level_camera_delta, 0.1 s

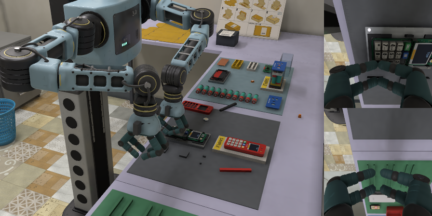R -49 565 760, -5 99 -11, 92 0 -39, 7, tips 19 -12 110, 19 12 109, -19 12 109, -19 -12 109. L 31 669 1035, -5 99 -11, 92 0 -39, 0, tips 19 7 109, 19 -8 109, -19 -6 108, -19 6 108. Base. Camera 1492, 0 48 88, 100 0 0

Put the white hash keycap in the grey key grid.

R500500500500500500501t500499500i500500500m500499500r500500500 L499500500500500500500t500498499i500503498m500501499r500498499
